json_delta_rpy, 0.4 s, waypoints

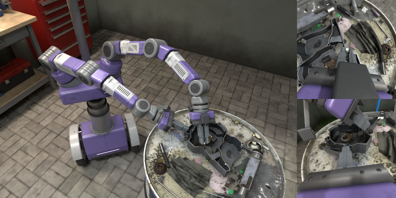R 603 394 59, 47 80 -36, 86 -51 0, 0. L 701 433 84, 66 -9 -74, -16 -99 -2, 11. Camera 1118 71 804, -70 20 -69, 28 96 0

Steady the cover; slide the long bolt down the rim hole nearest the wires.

{"right": {"position": {"x": -1.5, "y": -0.8, "z": -6.6}, "rotation": {"roll": -0.7, "pitch": 0.5, "yaw": 0.1}}, "left": {"position": {"x": 1.0, "y": 0.8, "z": -10.3}, "grip": 0.00}}
